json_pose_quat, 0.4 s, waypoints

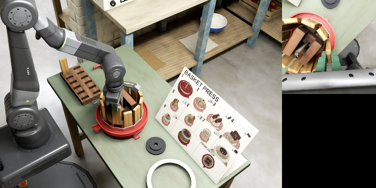R 388 -151 216, 0 1 -100, -71 -71 0, 11. Base. Camera -5 -865 1210, 39 54 -75, 82 -58 1
{"arm": {"position": [0.388, -0.151, 0.216], "rotation": [0.002, -0.924, 0.383, 0.002], "gripper": 0.011}, "base": [0.000, 0.000, 0.000]}

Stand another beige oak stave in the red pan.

{"arm": {"position": [0.389, -0.149, 0.199], "rotation": [0.003, -0.924, 0.383, 0.000], "gripper": 0.000}}
